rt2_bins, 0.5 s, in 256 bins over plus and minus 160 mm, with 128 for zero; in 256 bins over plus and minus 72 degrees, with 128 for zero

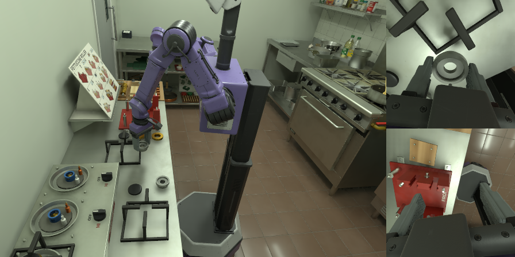R 386 -349 247, 0 0 -100, -87 -50 0, 94. L 381 168 92, 0 0 -100, -57 -82 0, 57. Base. Camera 189 1032 771, -3 -83 -55, -100 -2 9

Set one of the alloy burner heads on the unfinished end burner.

0 128 128 128 128 128 128 0 192 188 158 128 128 153 128 128 128 128
